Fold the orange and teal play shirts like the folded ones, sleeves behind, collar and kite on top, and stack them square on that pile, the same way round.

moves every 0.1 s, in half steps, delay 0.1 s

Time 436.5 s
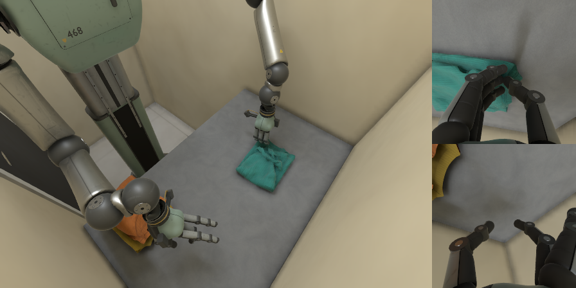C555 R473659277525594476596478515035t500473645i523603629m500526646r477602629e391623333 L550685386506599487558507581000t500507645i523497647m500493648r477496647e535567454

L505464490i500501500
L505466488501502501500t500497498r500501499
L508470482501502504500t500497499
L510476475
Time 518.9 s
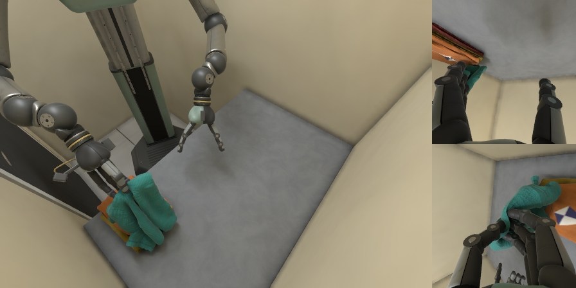C555 R436627305556564448437574523000t500495644i523515644m500512651r477501644e328596382 L484653355494574434599513505126t500576645i523426647m500426647r477426647e499607481

R509458499
R508460501501502503500
R508458501501504503500e529494488
R508458501
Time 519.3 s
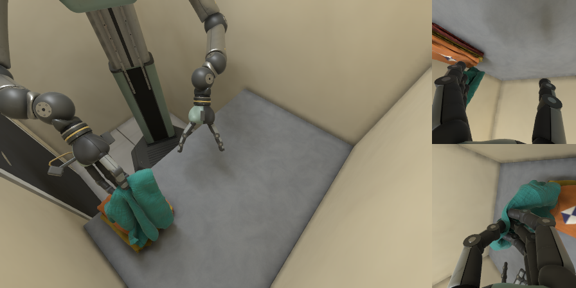C555 R438619305555564447437574524000t500495644i523515644m500512651r477501644e332594379 L484653356494574433599513505126t500576645i523426647m500426647r477426647e499607481

R507462503502502501500
R506462502
R503466503500502500500
R500470504499502502500
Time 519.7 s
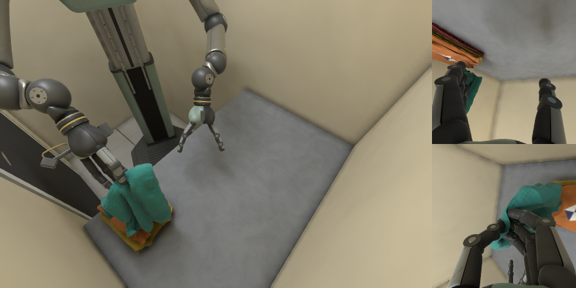C555 R440611304553565446437573526000t500495644i523515644m500512651r477501644e336592377 L484653356494574434599513505126t500576645i523426647m500426647r477426647e499607481

R500480504
hold
hold
hold
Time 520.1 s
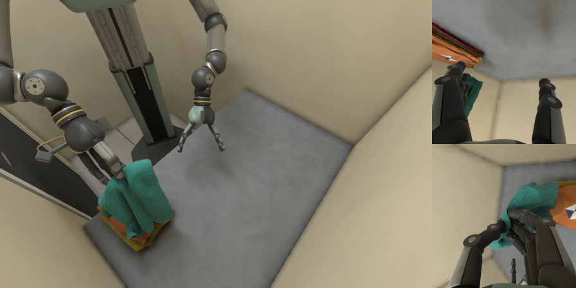C555 R441607305552566446436573526000t500495644i523515644m500512651r477501644e338591376 L484653356494574434599513505126t500576645i523426647m500426647r477426647e499607481

hold
hold
hold
hold
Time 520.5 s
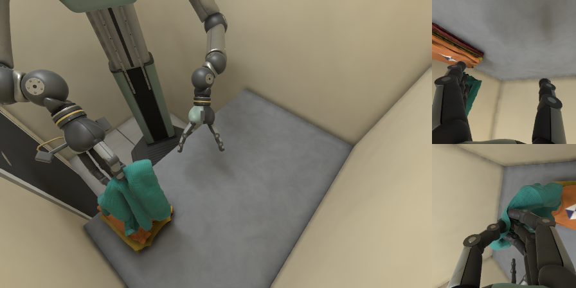C555 R441607305552566446436573526000t500495644i523515644m500512651r477501644e338591376 L484653356494574434599513505126t500576645i523426647m500426647r477426647e499607481

hold
hold
hold
hold
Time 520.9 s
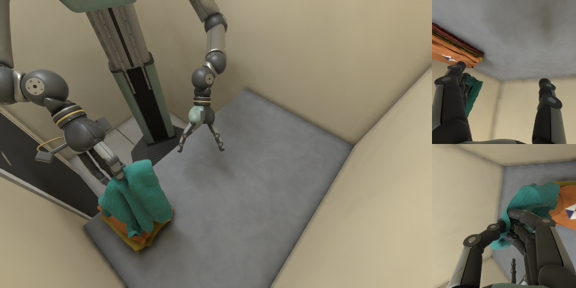C555 R441607305552566446436573526000t500495644i523515644m500512651r477501644e338591376 L484653356494574434599513505126t500576645i523426647m500426647r477426647e499607481

hold
Le480510496
Le456522497
Le443528496
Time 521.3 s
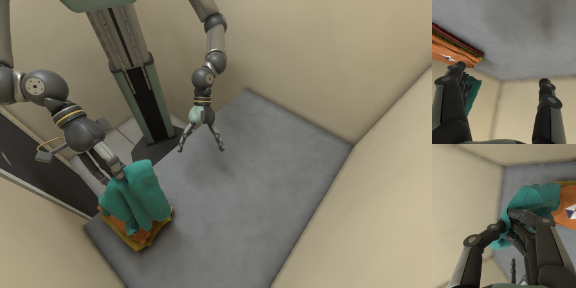C555 R441607305552566446436573526000t500495644i523515644m500512651r477501644e338591376 L484653355494574433599513505126t500576645i523426647m500426647r477426647e497608481

Le440528494
Le437526491
Le444520489
hold
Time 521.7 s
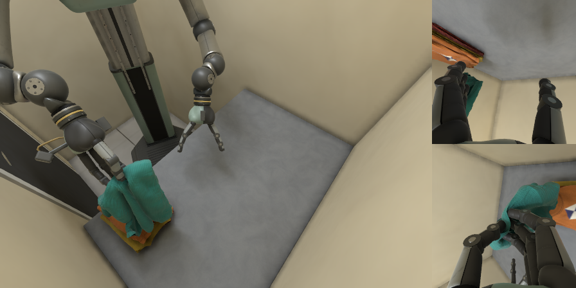C555 R440607305552566446436573526000t500495644i523515644m500512651r477501644e338591376 L484653356494574434599513505126t500576645i523426647m500426647r477426647e484614481

hold
hold
hold
B500498504
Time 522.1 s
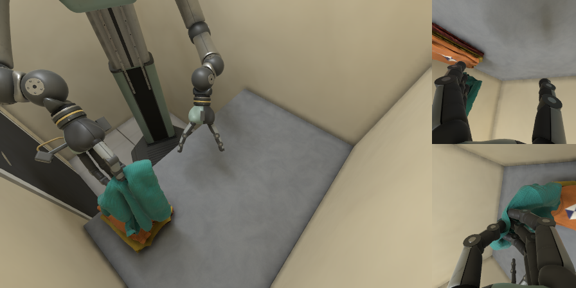C555 R441607305552566446436573526000t500495644i523515644m500512651r477501644e338591376 L484653356494574434599513505126t500576645i523426647m500426647r477426647e481615480

B500495516
B501489532
B501484546
B502480557
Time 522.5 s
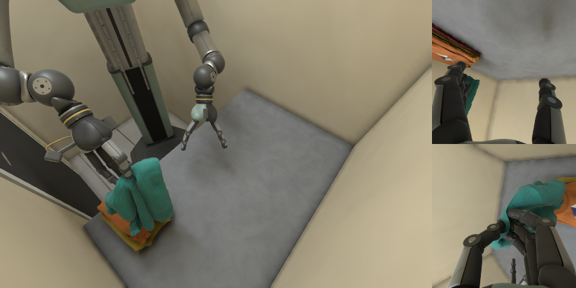C555 R447607306555566448435573523000t500495644i523515644m500512651r477501644e341591372 L487653359497574433599513510126t500576645i523426647m500426647r477426647e479615484

B502478565
B503477570
B503477570
B503477567
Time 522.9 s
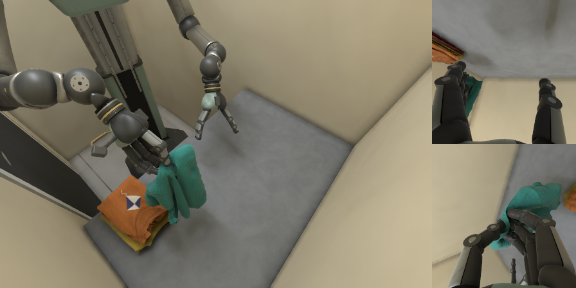C555 R470607315564566459432573510000t500495644i523515644m500512651r477501644e354591360 L500653374510574434595513528126t500576645i523426647m500426647r477426647e468615495

B502480559
B501484547
B501489534
B500494519
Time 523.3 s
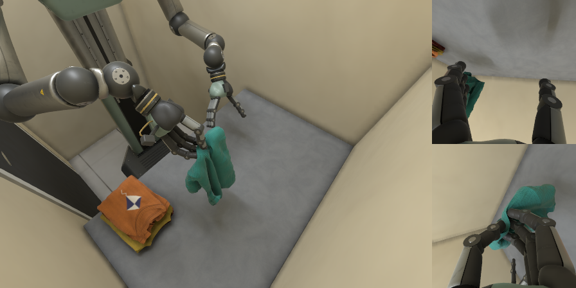C555 R490607326570566471431573498000t500495644i523515644m500512651r477501644e368591350 L509653390521574437589513545126t500576645i523426647m500426647r477426647e456615503

hold
hold
hold
hold
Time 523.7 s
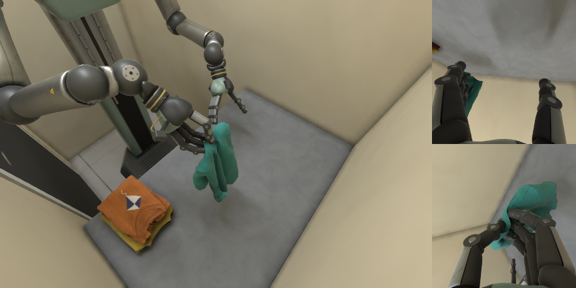C555 R493607329571566474431573496000t500495644i523515644m500512651r477501644e370591349 L510653393523574437587513547126t500576645i523426647m500426647r477426647e453615505

hold
hold
hold
hold
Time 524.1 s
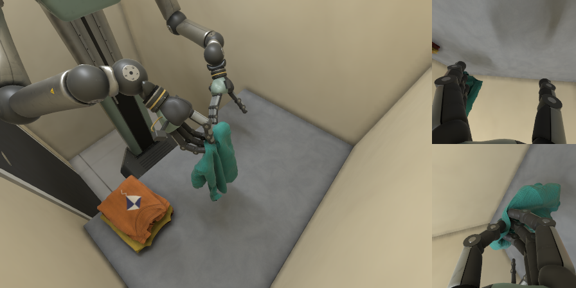C555 R493607329571566474431573496000t500495644i523515644m500512651r477501644e370591349 L510653393523574437587513547126t500576645i523426647m500426647r477426647e453615505

hold
hold
hold
hold
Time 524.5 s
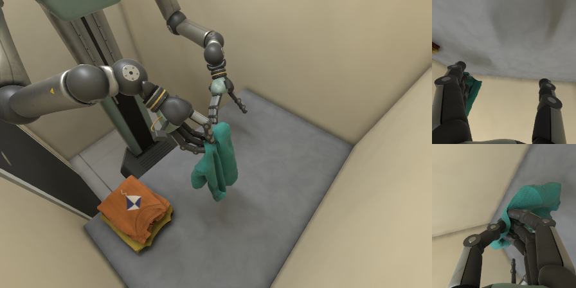C555 R493607329571566474431573496000t500495644i523515644m500512651r477501644e370591349 L510653393523574437587513547126t500576645i523426647m500426647r477426647e453615505

hold
hold
hold
hold
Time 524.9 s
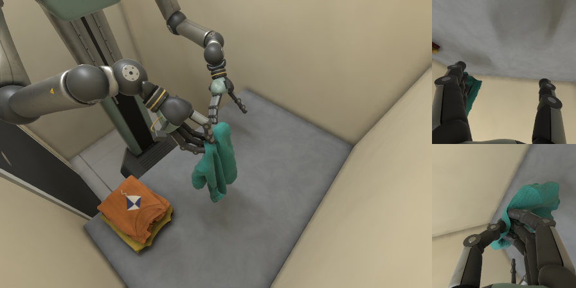C555 R493607329571566474431573496000t500495644i523515644m500512651r477501644e370591349 L510653393523574437587513547126t500576645i523426647m500426647r477426647e453615505

hold
hold
hold
hold
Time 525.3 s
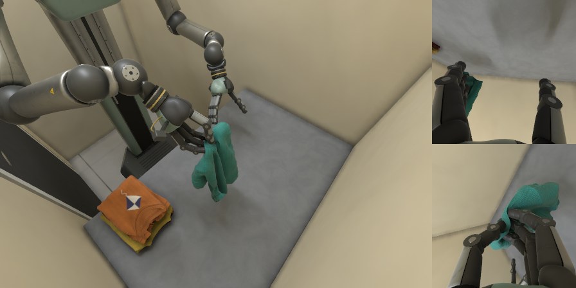C555 R493607329571566474431573496000t500495644i523515644m500512651r477501644e370591349 L510653393523574437587513547126t500576645i523426647m500426647r477426647e453615505

hold
hold
hold
hold
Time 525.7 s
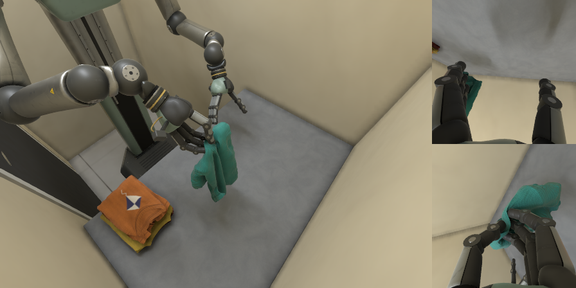C555 R493607329571566474431573496000t500495644i523515644m500512651r477501644e370591349 L510653393523574437587513547126t500576645i523426647m500426647r477426647e453615505

hold
hold
hold
hold
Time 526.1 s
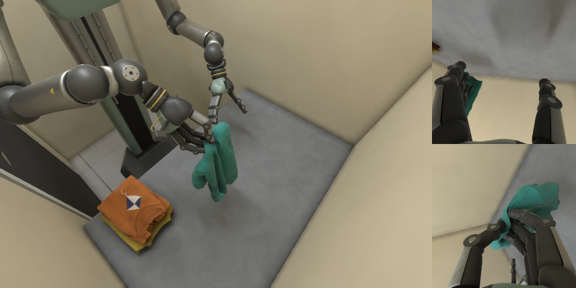C555 R493607329571566474431573496000t500495644i523515644m500512651r477501644e370591349 L510653393523574437587513547126t500576645i523426647m500426647r477426647e453615505

R496500514500504500500 L501496504
R494502527500508500500 L504494507501498499500
R492504534501508499500 L507494507503498497500
R492504536501510499500 L507494507502498496500
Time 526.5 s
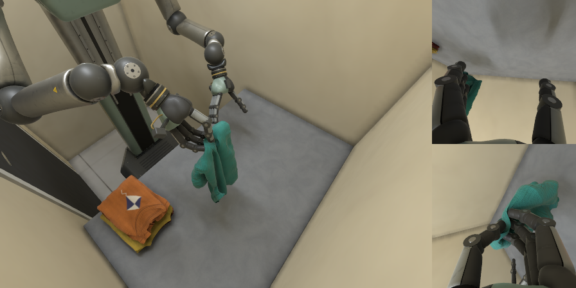C555 R493608332570566472431572498000t500495644i523515644m500512651r477501644e370592350 L511653394524575438587512548126t500576645i523426647m500426647r477426647e454615505

R491506538501512499500 L507492507502498496500
R489506539500512500500 L505492509503498497500
R489506542500512500500 L508492509503498497500
R489508545501512499500 L508492509504498496500
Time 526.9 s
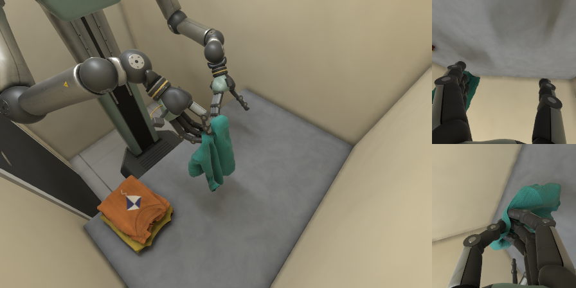C555 R491609339568566467432573504000t500495644i523515644m500512651r477501644e370595353 L512652395526575440586509549126t500576645i523426647m500426647r477426647e454614506

R486510544501512499500 L509492510503498495500
R483508544501514499500 L509490510502498496500
R483508544501514499500 L508492512503498497500
R483512544501514499500 L509492510504498496500
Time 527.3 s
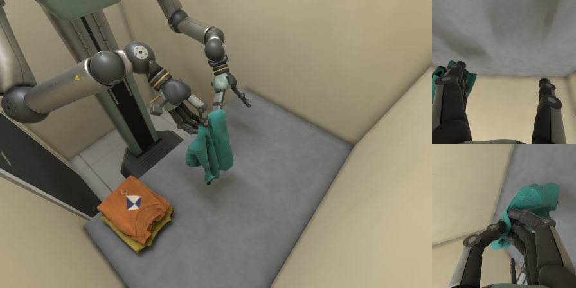C555 R489612348565566461433573511000t500495644i523515644m500512651r477501644e369597355 L515650397530576442586506551126t500576645i523426647m500426647r477426647e455614507

R482512543501514499500 L509490510504498496500
R480512541501514499500 L508490509503498495500
R479512543501512499500 L508490512503498495500
R477512544501510499500 L508492512504498496500
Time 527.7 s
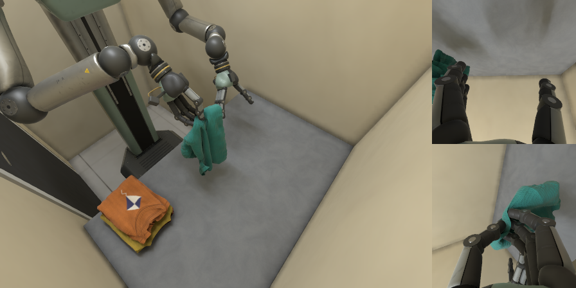C555 R485615357561566455435574519000t500495644i523515644m500512651r477501644e369596353 L517649400533576445585501552126t500576645i523426647m500426647r477426647e457613508

R476514542501510499500 L508492512503498497500
R476514540499510499500 L508492512503498497500
R476514540499510499500 L508492512504498496500
R477514537501510499500 L508490509504498496500
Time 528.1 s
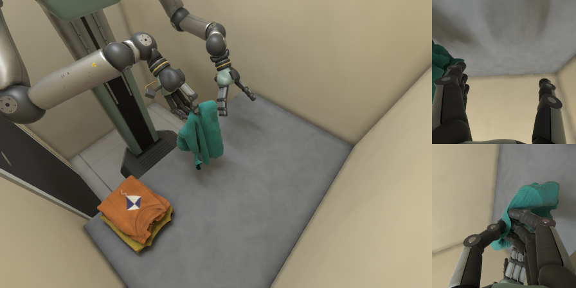C555 R481618366558565451438574525000t500495644i523515644m500512651r477501644e371592350 L519648402535577447585498553126t500576645i523426647m500426647r477426647e458613509

R477514537501508499500 L506492510504498496500
R475514535500508497500 L506492510504498496500
R475514533500508497500 L506492510506498498500
R477514531501508499500 L505492509504498499500
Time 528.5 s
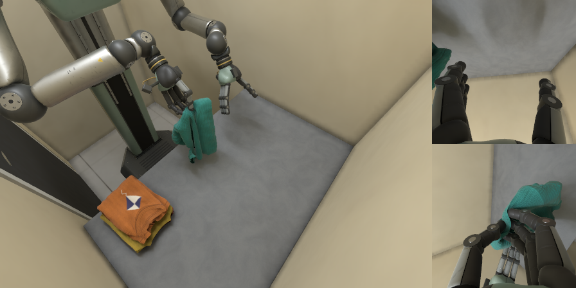C555 R476621374556564447441575529000t500495644i523515644m500512651r477501644e374590349 L522646404538578450584494554126t500576645i523426647m500426647r477426647e459612510

R478512530501508499500 L505494509503498497500
R479512527500506500500e515494502 L505494509503498497500
R479510524500506500500e514494501 L504494507503498497500
R482510522501506499500e511498504 L502494506
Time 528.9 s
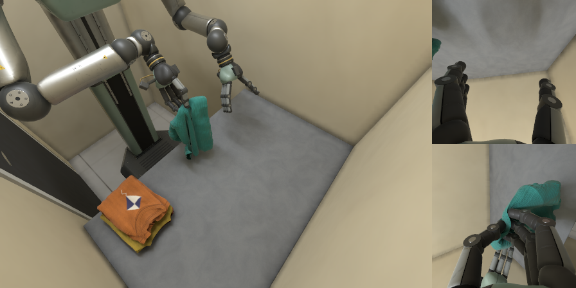C555 R471624380553564444443576532000t500495644i523515644m500512651r477501644e377589349 L523645406540579453583491555126t500576645i523426647m500426647r477426647e460612510

R489504512e507502505 L501496504501500499500
Re503502503
hold
hold
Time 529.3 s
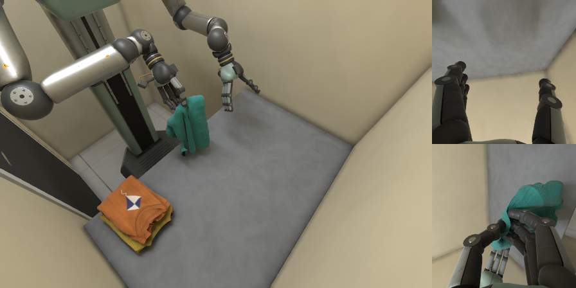C555 R469626383552564443444576534000t500495644i523515644m500512651r477501644e379588349 L524644407541579454582489556126t500576645i523426647m500426647r477426647e461611510

R496498501499500499500
hold
R497498500
hold
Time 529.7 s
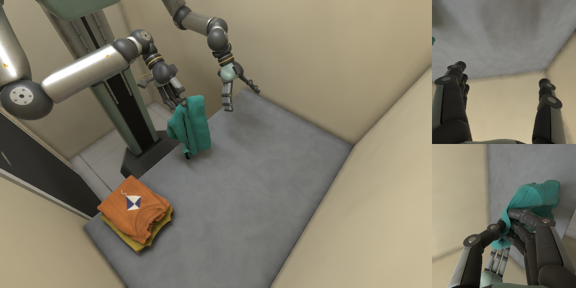C555 R469626383552563443445576534000t500495644i523515644m500512651r477501644e379588349 L524644407541579454582489556126t500576645i523426647m500426647r477426647e461611510

hold
hold
hold
hold
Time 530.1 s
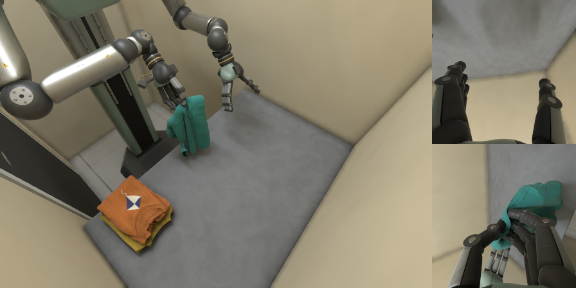C555 R469626383552563443445576534000t500495644i523515644m500512651r477501644e379588349 L524644407541579454582489556126t500576645i523426647m500426647r477426647e461611510

hold
hold
hold
hold
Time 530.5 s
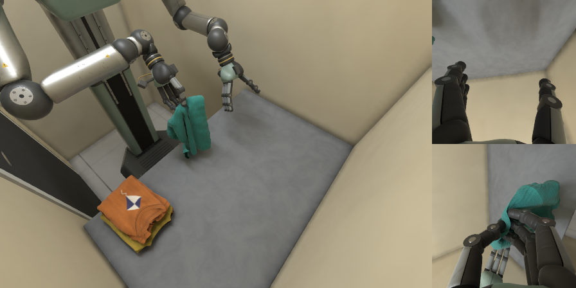C555 R469626383552563443445576534000t500495644i523515644m500512651r477501644e379588349 L524644407541579454582489556126t500576645i523426647m500426647r477426647e461611510

hold
hold
hold
hold
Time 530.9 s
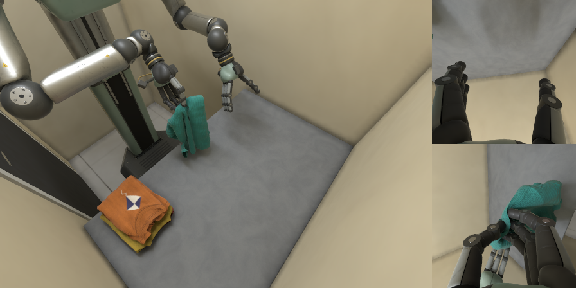C555 R469626383552563443445576534000t500495644i523515644m500512651r477501644e379588349 L524644407541579454582489556126t500576645i523426647m500426647r477426647e461611510

hold
hold
hold
hold
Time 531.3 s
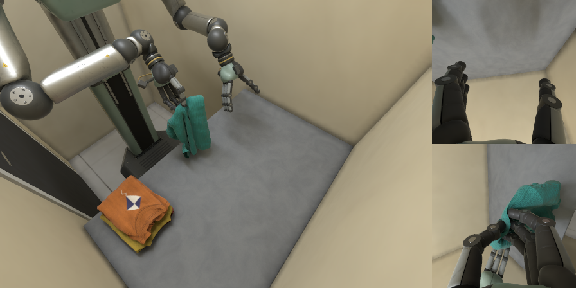C555 R469626383552563443445576534000t500495644i523515644m500512651r477501644e379588349 L524644407541579454582489556126t500576645i523426647m500426647r477426647e461611510

hold
hold
hold
hold
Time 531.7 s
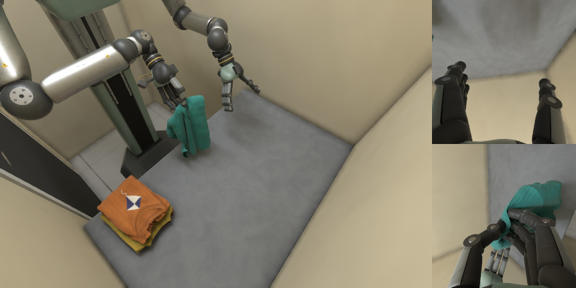C555 R469626383552563443445576534000t500495644i523515644m500512651r477501644e379588349 L524644407541579454582489556126t500576645i523426647m500426647r477426647e461611510

hold
hold
R500510500501500501500
R501520499504500504500
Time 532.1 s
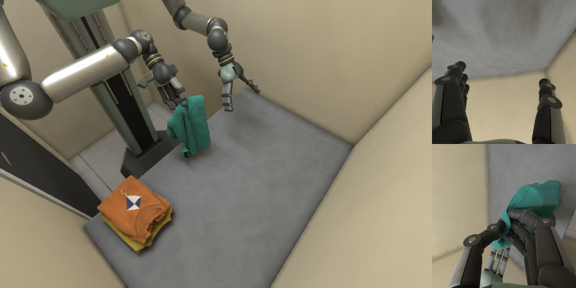C555 R469626383552563443445576534000t500495644i523515644m500512651r477501644e379588349 L524644407541579454582489556126t500576645i523426647m500426647r477426647e461611510

R503524495505502506500
R505524493504502504500
R506524492504500504500
R511522488505500506500
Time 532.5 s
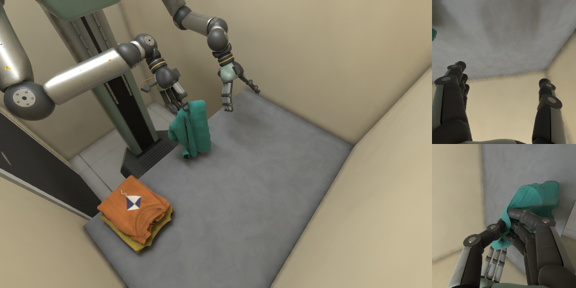C555 R470631382549567445442573537000t500495644i523515644m500512651r477501644e378591351 L524644407541579454582489556126t500576645i523426647m500426647r477426647e461611510

R515520484505502506500
R518518481505502506500
R521516479505502506500
R524516476505500506500
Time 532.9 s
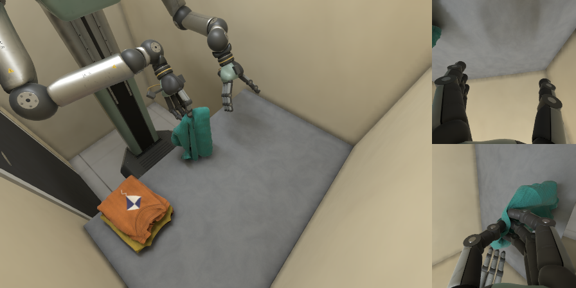C555 R474636379545571447439568540000t500495644i523515644m500512651r477501644e376595355 L524644407541579454582489556126t500576645i523426647m500426647r477426647e461611510

R524518476505500506500
R524518476505502506500
R524516476507502505500
R523516477507502505500
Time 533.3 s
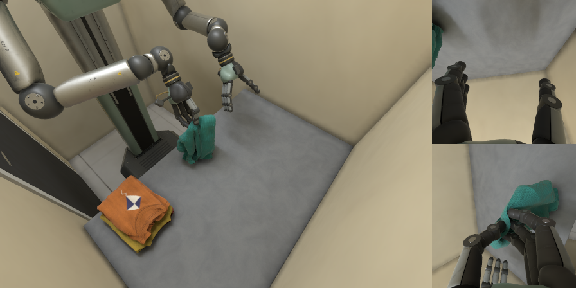C555 R480640373541576450436563544000t500495644i523515644m500512651r477501644e377599360 L524644407541579454582489556126t500576645i523426647m500426647r477426647e461611510

R521518479505502503500
R521516479505502503500
R520516480505500503500
R518516481505502503500
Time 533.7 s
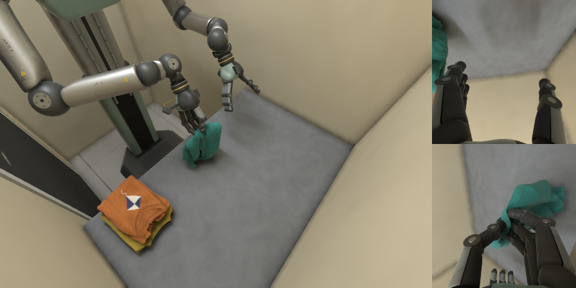C555 R485644368538580453435559547000t500495644i523515644m500512651r477501644e379601364 L524644407541579454582489556126t500576645i523426647m500426647r477426647e461611510

R517514483505502503500
R515512484505502503500
R515510484505500503500
R512508487504500502500
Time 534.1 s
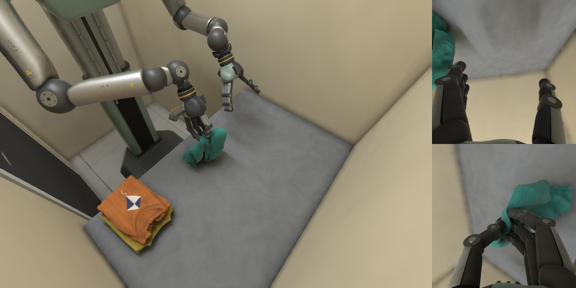C555 R489648364535583456434555551000t500495644i523515644m500512651r477501644e382601368 L524644407541579454582489556126t500576645i523426647m500426647r477426647e461611510

R505504493
hold
R497498500
hold
hold
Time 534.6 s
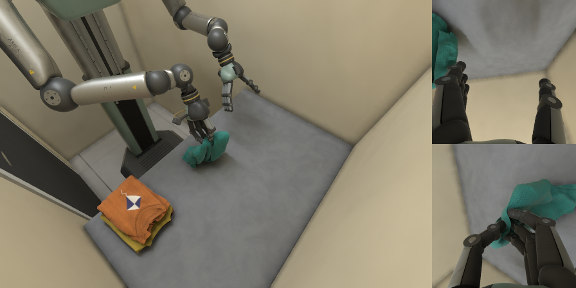C555 R491650363534584457433553552000t500495644i523515644m500512651r477501644e384601369 L524644407541579454582489556126t500576645i523426647m500426647r477426647e461611510

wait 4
R497500500 L496500501e498506494
R497512500e503516503 L496512501e498516494
R497528500e503530503 L497528500e499530496
R499536501e503538503 L497536500e502538496
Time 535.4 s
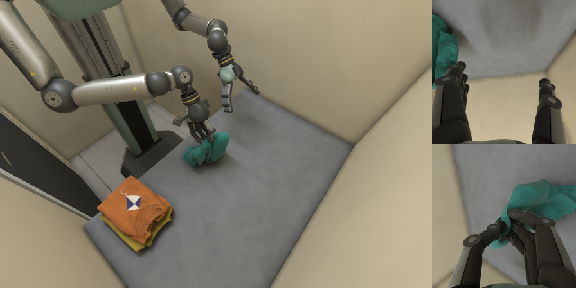C555 R491652363534584457433553552000t500495644i523515644m500512651r477501644e384602369 L524647407541579454582489556126t500576645i523426647m500426647r477426647e460613510

R499532501500500500500e504536502 L497532500e502536496
R497520500e504524502 L497520500e502524496
Re503508500
hold
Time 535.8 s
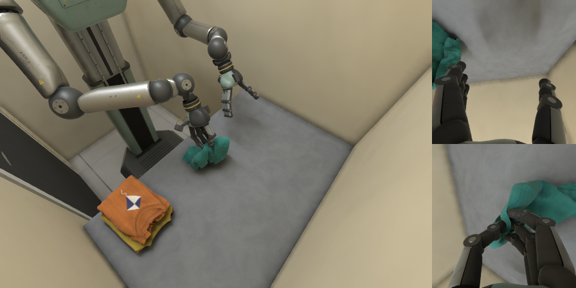C555 R492658362534584457433553552000t500495644i523515644m500512651r477501644e384609369 L524653407541579454582489556126t500576645i523426647m500426647r477426647e460620510

hold
hold
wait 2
R496498501
R493498504 B502500500
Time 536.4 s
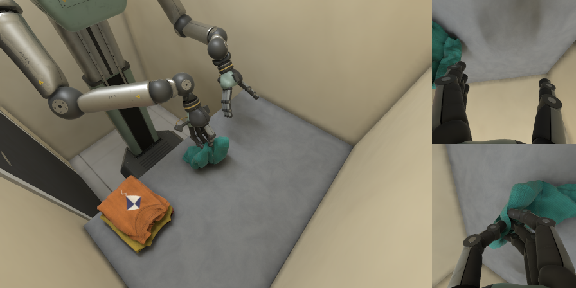C555 R491658362534584457433553552000t500495644i523515644m500512651r477501644e384609369 L524653407541579454582489556126t500576645i523426647m500426647r477426647e460620510

R491498505 B503500500
R493498507 B505500500
R490498509 B507500500
R487498512 B509500500
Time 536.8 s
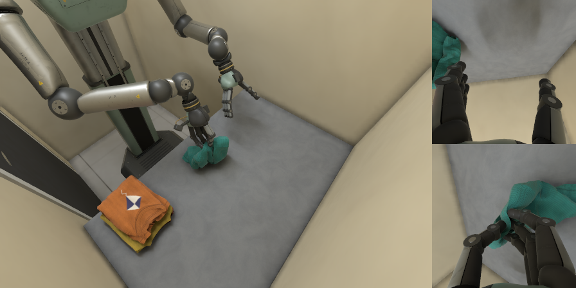C555 R491658363534584457433553552000t500495644i523515644m500512651r477501644e384610368 L525653406541579454582489556126t500576645i523426647m500426647r477426647e461620509

R484500512 B509500500
R481500514 B510500500
R478498517 B512500500
R478498517 B514500500
